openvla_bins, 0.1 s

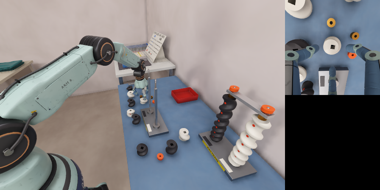R 3 -1 974, 13 75 65, 97 6 -26, 70, tips 0 -43 147, 37 21 146, -37 22 146. Base. Camera 619, -7 -83 -56

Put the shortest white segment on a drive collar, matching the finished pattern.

129 128 129 129 126 129 127 128 128 128 128 128 128 128 128 128 128 128 128
